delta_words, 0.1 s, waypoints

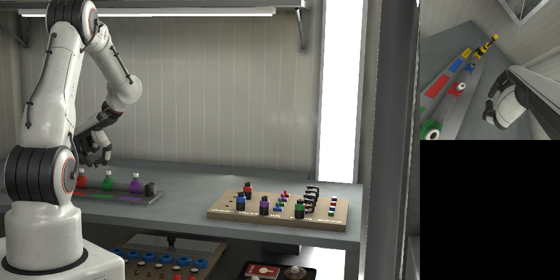R -363 415 1693, 7 99 15, -92 0 40, 0, tips 24 50 154, 26 80 157, 9 64 89, -15 60 80, -32 59 72. Base. Camera 472, 0 19 98, 100 -1 0

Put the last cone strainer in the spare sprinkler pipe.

R left 16 up 11 near 2 tipnear 16 cw 7 tipleft 8t501506497i501495497m500500500r501499501l501500500 B500500500
